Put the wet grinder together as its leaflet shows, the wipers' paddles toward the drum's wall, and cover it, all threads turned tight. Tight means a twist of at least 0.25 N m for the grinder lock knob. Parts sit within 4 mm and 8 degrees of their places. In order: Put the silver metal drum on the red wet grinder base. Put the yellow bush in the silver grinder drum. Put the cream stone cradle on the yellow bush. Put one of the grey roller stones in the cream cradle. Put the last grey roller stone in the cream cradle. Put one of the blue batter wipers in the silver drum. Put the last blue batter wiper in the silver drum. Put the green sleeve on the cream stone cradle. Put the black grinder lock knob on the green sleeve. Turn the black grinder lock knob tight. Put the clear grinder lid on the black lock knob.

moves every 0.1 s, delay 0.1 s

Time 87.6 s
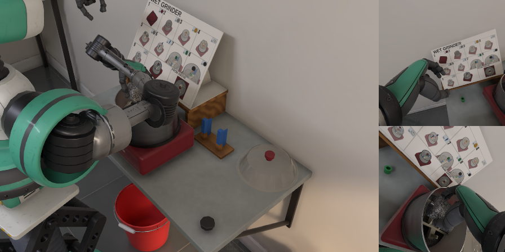C542 R450706528512598486576500565059t515508625i524583625m506583625r490543556l478542551e476658449 L411662584541591490435521427040t515481624i524426625m507426625r490460566l478461559e323664520

R499506498500499500500
R499511498500498500500
R499512498
R500513498
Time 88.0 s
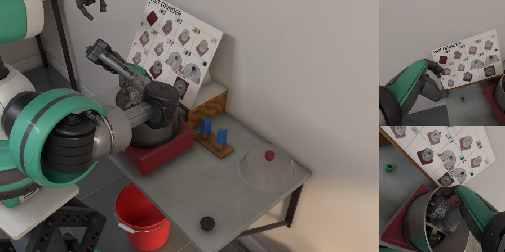C542 R450711527513598486575500567059t515508625i524583625m506583625r490543556l478542551e476660448 L411662584541591490435521427040t515481624i524426625m507426625r490460566l478461559e323664520

R500513499
R500512499
R500510499
R500508500501501500500
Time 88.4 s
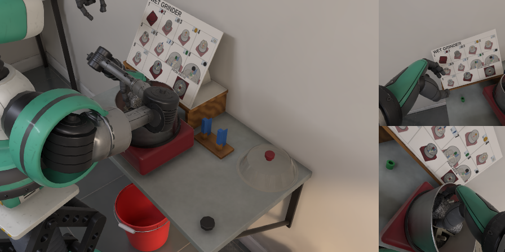C542 R450717527513598486575500567059t515508625i524583625m506583625r490543556l478542551e476663447 L411662584541591490435521427040t515481624i524426625m507426625r490460566l478461559e323664520

R500508500
R500507500500501500500
R500505500
R500502500
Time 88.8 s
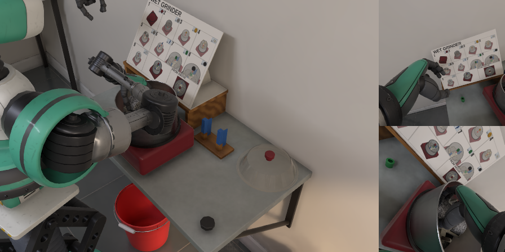C542 R450720527513598486576500565059t515508625i524583625m506583625r490543556l478542551e475665447 L411662584541591490435521427040t515481624i524426625m507426625r490460566l478461559e323664520

hold
R500499499
hold
R500501499t502536493i498481497m500482496
Rt500513499i499494499m500494499
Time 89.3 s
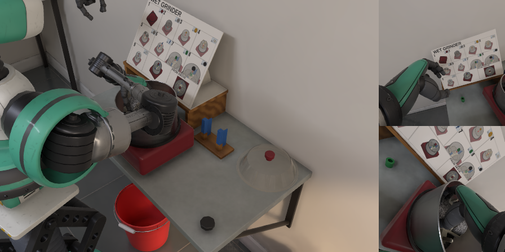C542 R450721527513598486576499566059t514508625i524583625m506583625r490543556l478542551e475665447 L411662584541591490435521427040t515481624i524426625m507426625r490460566l478461559e323664520

R500501499t500499500i500501500m500501500
Ri500501500
Rt501499500i500502500m500501500
Rt501498500i500503500m500502500
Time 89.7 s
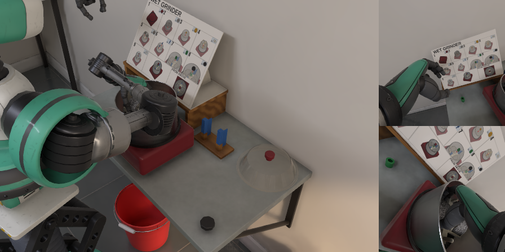C542 R450721527513598486575499566063t514506625i523584625m506584625r490543556l478542551e475665447 L411662584541591490435521427040t515481624i524426625m507426625r490460566l478461559e323664520

R500500500t501494499i500506500m500505500r500499501l500499501
R500495500t500492499i501511500m500509500r500500503l500500503e501495502
R500488500t500496500i501511500m500506500r500498506l500499504e502492502
R500478500t500500501i500503500m500502500r500499503l501498506e504489502
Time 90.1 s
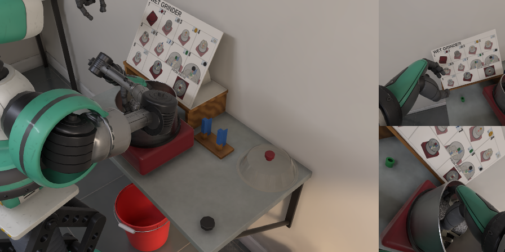C542 R450720527513598486576499566078t515500624i524594625m506591625r490542558l478542553e475663448 L411662584541591490435521427040t515481624i524426625m507426625r490460566l478461559e323664520

R500471499t500502500i500497500r500497504l501498503
R500467500t500502500i500495500r500498503l500500502
R500468500r500499503l500500502
R500475500
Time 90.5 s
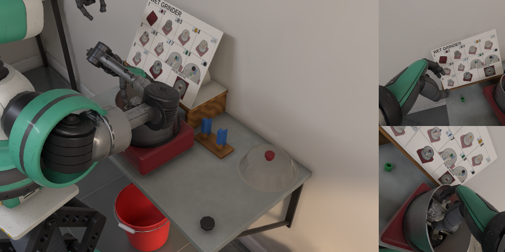C542 R450708527513598486576499566075t515502624i524592625m506592625r490539563l478540558e477658448 L411662584541591490435521427040t515481624i524426625m507426625r490460566l478461559e323664520

R500483500r500501502
R500491500
Rl501499501
hold
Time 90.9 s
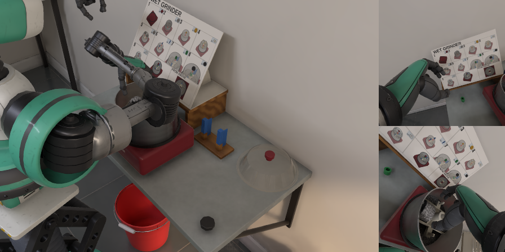C542 R450702527513598486576500565075t515502624i524591625m506592625r490540565l478540559e477657449 L411662584541591490435521427040t515481624i524426625m507426625r490460566l478461559e323664520

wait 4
R500500500
hold
hold
Ri499501500m500499500
Rt500497500i497504500m499486497
Rt500492500i495509500m498468483
Rt500488499i493512499m500457461
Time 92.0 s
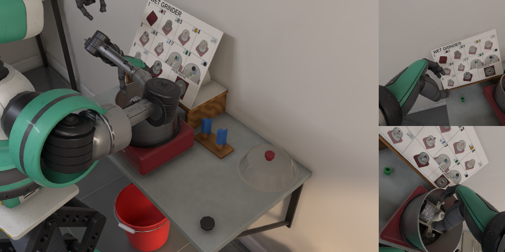C542 R450702527513598486576500565074t515501624i523593625m506587625r490540566l479539560e477657449 L411662584541591490435521427040t515481624i524426625m507426625r490460566l478461559e323664520

Rt500490498i494509498m501470457
Ri497504499m502487471
hold
Rt500499500m500499496
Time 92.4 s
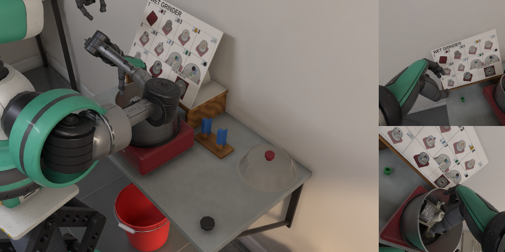C542 R450702527513598486576500565071t515489623i515606624m506544579r490540566l479539560e477657449 L411662584541591490435521427040t515481624i524426625m507426625r490460566l478461559e323664520

hold
hold
hold
R502493499500498500500t500511502i499495502
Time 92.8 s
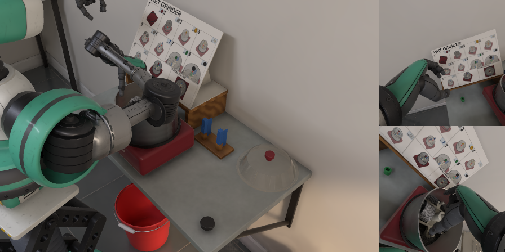C542 R450702527513598486576500565072t515488623i515606624m506543575r490540566l479539560e477657449 L411662584541591490435521427040t515481624i524426625m507426625r490460566l478461559e323664520

R504485497500495500500t500516502i499489502
R511476494499489499500t500514501i500488501
R519473490498484499500t500510500i500492500e527484483
R532477487499479498500t500509499i500495498e536484472
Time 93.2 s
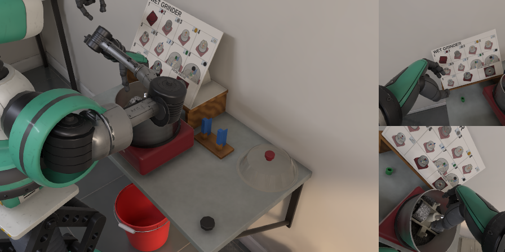C542 R454694525516598487566500575048t515505625i515591626m506543575r490540566l479539560e484653445 L411662584541591490435521427040t515481624i524426625m507426625r490460566l478461559e323664520

R541487485499475498500t500512499i500493499
R548499486498471498500t500512500i500490500
R550508489498468498500t500511500i500488500
R549516492499467498500t500509500i500488500
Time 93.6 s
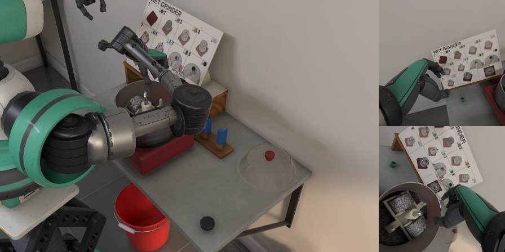C542 R470691520522597491537500593031t515517624i515582626m506543575r490540566l479539560e496650432 L411662584541591490435521427040t515481624i524426625m507426625r490460566l478461559e323664520

R546521496500466497500t500499500i500495500
R544526499500466497500t501509498i501489498m500500498r500500499l500500499
R542530502500467497500t500499500i500498500m500501500r500500501e509502474
R541534504501467498500t500501500i500498500r500500501
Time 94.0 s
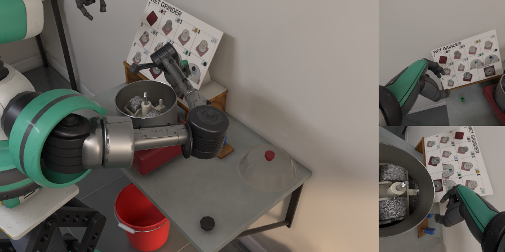C542 R491702519529596504484501599016t515525623i516570625m506543574r490540566l479539559e505652413 L411662584541591490435521427040t515481624i524426625m507426625r490460566l478461559e323664520

R539537506502468498500t501516496i502483496m500500499r500500498l500501499
R534540507502471498500t500500501i500499500m500500501r500500499l500500501
R528540508502474498500t500506499i500494499m500500499l501500500
R519537506502479498500t499492502i498508502m500500501r500500501l500500501
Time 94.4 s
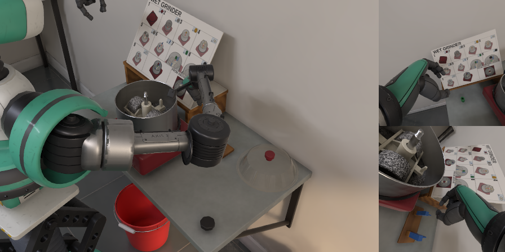C542 R505717522527595517446501584010t515529624i516564624m506544574r490540565l479539559e504657413 L411662584541591490435521427040t515481624i524426625m507426625r490460566l478461559e323664520

R513531504502485499500t500495501i499505501
R507522502501490499500
R503514501501494499500
R501506501
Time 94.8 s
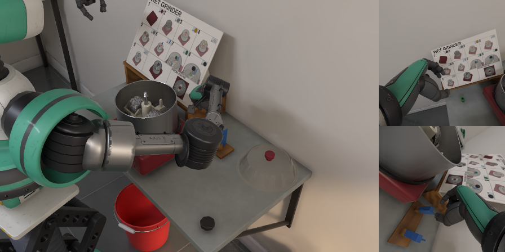C542 R509727524525594523433500574017t515525624i515569625m506543575r490540566l478539560e500663417 L411662584541591490435521427040t515481624i524426625m507426625r490460566l478461559e323664520

R501503500
hold
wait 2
R500505500
R501512500500501500500
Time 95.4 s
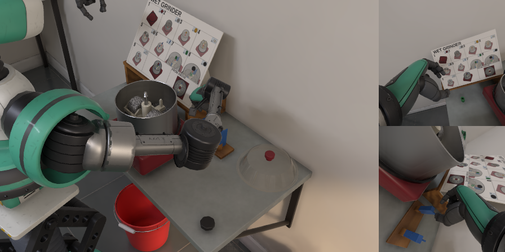C542 R509728524525594523432500574017t515524625i515569625m506543575r490540566l478539560e500664417 L411662584541591490435521427040t515481624i524426625m507426625r490460566l478461559e323664520

R502518501
R503521501t500504500i500498500
R502520501t500506500i500496500
R501515500t500506500i500496500
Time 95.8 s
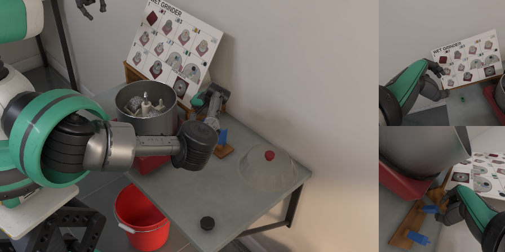C542 R510735524525594523433500574016t515525625i515569625m506543575r490540566l478539560e498667419 L411662584541591490435521427040t515481624i524426625m507426625r490460566l478461559e323664520

R500508500t500505500i500496500
Rt500504500i500495500
R500500500t500505500
Rt500505500i501495500
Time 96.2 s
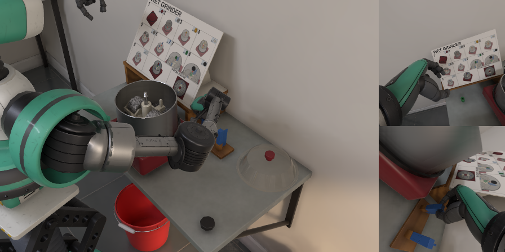C542 R510739524525594523433500574005t515533625i515563625m506543574r490540566l478539560e496669420 L411662584541591490435521427040t515481624i524426625m507426625r490460566l478461559e323664520

Rt500501500i500499500
Rt500507498i501493498m500500499r500500499l501500499
Rt501513495i502487495m500500497r500500497l501500497
Rt502517494i503483494
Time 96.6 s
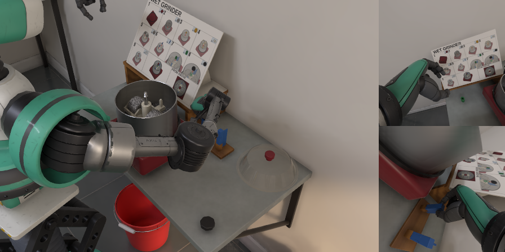C542 R510739524525594523433500574004t515534625i516562626m506543574r490540566l478539560e496669420 L411662584541591490435521427040t515481624i524426625m507426625r490460566l478461559e323664520

Rm500500497r500500497l501500497
Rt501517494m500500497r500500497
Rt502517494i502484494m500500497l501500498
Rm500500497r500500497l500500498
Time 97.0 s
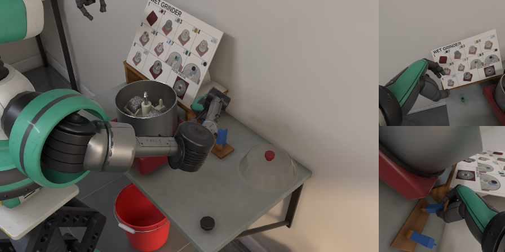C542 R510739524525594523433500574002t515535624i516560625m506544570r490540562l479539556e496669420 L411662584541591490435521427040t515481624i524426625m507426625r490460566l478461559e323664520

R500498500
R500492500m500500497r500501497l500500498
R500484500e507489497
R500474500500501500500m500500497l500501498
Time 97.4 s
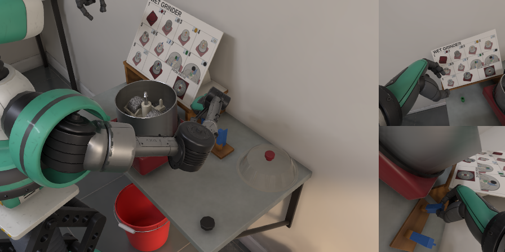C542 R510737524525594523433500574002t515535624i516560625m506544566r490540558l479539553e498667419 L411662584541591490435521427040t515481624i524426625m507426625r490460566l478461559e323664520

R499466500
R494457500m500501498r499501499l500501499
R490450500501500500500
R485447500
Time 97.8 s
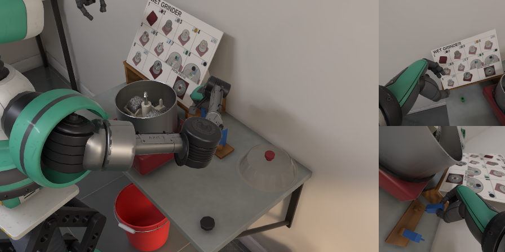C542 R509725524526594523434500575002t515535624i516560625m506544564r490541557l478540552e501662417 L411662584541591490435521427040t515481624i524426625m507426625r490460566l478461559e323664520

R480447500501501500500m500500499r500502499l500501499e509478492
R475448500501501500500e508476494
R472450500502501500500
R468453501
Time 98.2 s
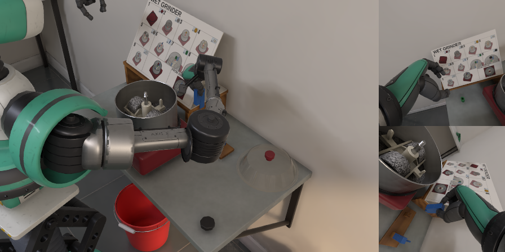C542 R502703525527593525435499576003t515535624i516560625m507545563r490543556l478541551e505653413 L411662584541591490435521427040t515481624i524426625m507426625r490460566l478461559e323664520

R465455501501501500500
R461460502501501500500
R459466502502501500500
R461478501e498489509
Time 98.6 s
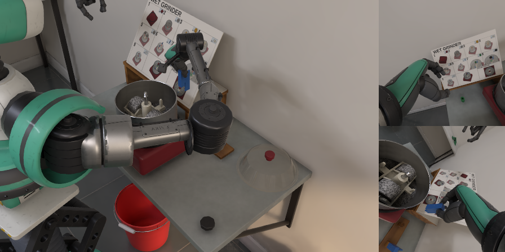C542 R488685525527593527436497576003t515535624i516560625m507545563r490543556l478542551e506646413 L411662584541591490435521427040t515481624i524426625m507426625r490460566l478461559e323664520

R465490501501500500500e498492508
R471508501
R478522501501500500500
R488532500
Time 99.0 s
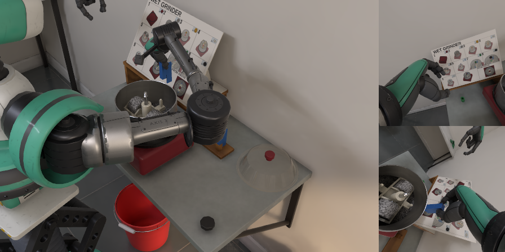C542 R472682526528592528436496577003t515535624i516560625m507545563r490543556l478542551e505644417 L411662584541591490435521427040t515481624i524426625m507426625r490460566l478461559e323664520

R494535499
R498534499
R499530500
R500522500
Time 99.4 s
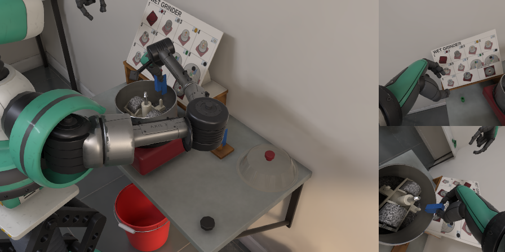C542 R469694526528592529436495577003t515535624i516560625m507545563r490543556l478542551e504649417 L411662584541591490435521427040t515481624i524426625m507426625r490460566l478461559e323664520

R500514500
R500507500
hold
hold
